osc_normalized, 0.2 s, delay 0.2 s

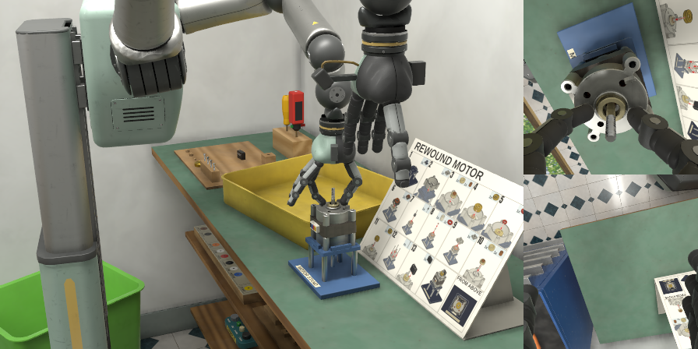R 362 -560 1228, 0 0 -100, 0 100 0, 126, tips 0 -75 145, 23 74 147, 0 74 147, -23 74 147. L 443 -90 987, 0 0 -100, 96 -27 0, 29, tips 0 24 145, 23 -87 140, 0 -22 147, -23 -89 140. Base. Camera 13 -1437 1528, 19 93 -32, 98 -21 -3

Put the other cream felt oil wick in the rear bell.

[0.000, 0.000, 0.000, 0.000, 0.000, 0.000, -1.00, 0.000, 0.000, 0.000, 0.000, 0.000, 0.000, 0.000, 0.000, 0.000, 0.000, 0.000, 0.000, -0.001, -0.002, 0.132, 0.000, 0.000, 0.000, 0.75, 0.000, -0.057, -0.013, 0.000, -0.042, -0.036, 0.000, 0.076, -0.018, 0.000, -0.037, -0.026, 0.000, 0.000, 0.000]
